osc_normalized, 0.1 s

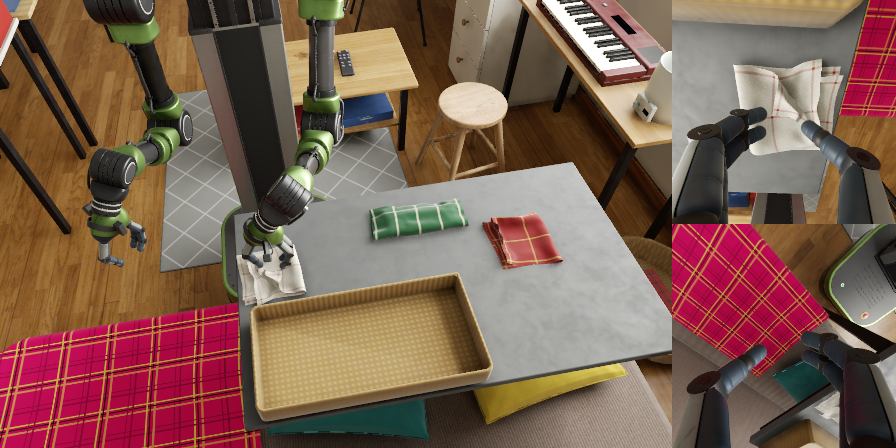R 462 -332 122, 0 0 -100, -77 64 0, 38, tips 0 -28 145, 12 27 147, -12 27 147. L 523 3 78, 0 0 -100, -5 -100 0, 38, tips 0 28 145, 12 -27 146, -12 -27 146. Base. Camera 1279 95 1115, -63 6 -78, 16 99 -5

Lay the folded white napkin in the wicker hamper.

[0.000, 0.000, 0.000, 0.000, 0.000, 0.000, 0.40, 0.000, 0.000, 0.000, 0.000, 0.000, 0.000, 0.000, 0.000, 0.000, -0.020, 0.117, -0.014, 0.000, 0.000, 0.000, 0.40, 0.000, 0.000, 0.000, 0.000, 0.000, 0.000, 0.000, 0.000, 0.000, 0.000, 0.000, 0.000]
